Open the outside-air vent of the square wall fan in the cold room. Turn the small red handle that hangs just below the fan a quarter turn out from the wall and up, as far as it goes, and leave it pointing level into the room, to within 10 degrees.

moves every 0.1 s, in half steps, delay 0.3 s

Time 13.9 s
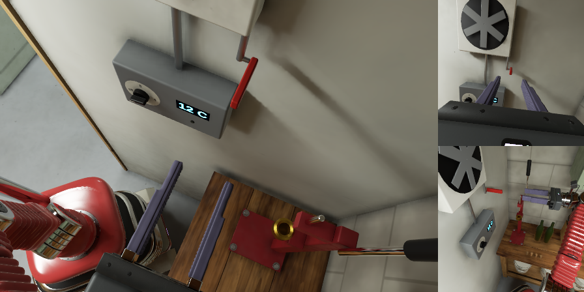C568 R503587276537500593593500463059

hold
hold
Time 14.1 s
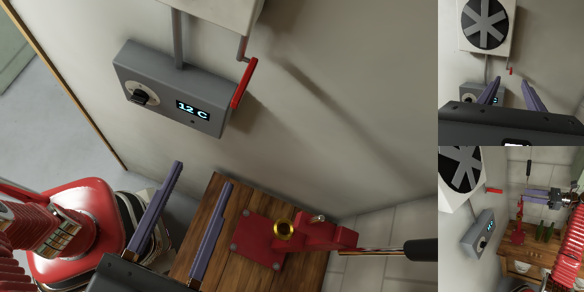C568 R503587276537500593593500463059

hold
hold
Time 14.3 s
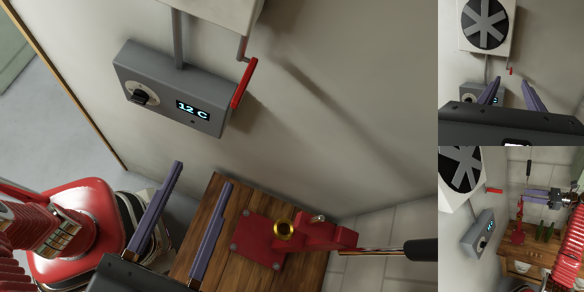C568 R503587276537500593593500463059

done
